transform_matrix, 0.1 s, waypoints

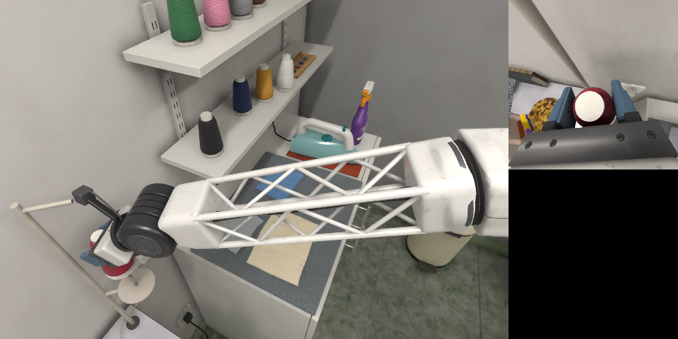R 724 -914 343, 49 -64 -58, -79 -61 0, 51. Camera 691 -476 825, -47 -54 -69, -73 69 -4
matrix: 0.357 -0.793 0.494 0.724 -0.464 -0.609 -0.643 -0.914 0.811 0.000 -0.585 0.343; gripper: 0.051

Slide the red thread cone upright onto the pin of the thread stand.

matrix: 0.357 -0.793 0.494 0.724 -0.464 -0.609 -0.643 -0.914 0.811 0.000 -0.585 0.316; gripper: 0.043
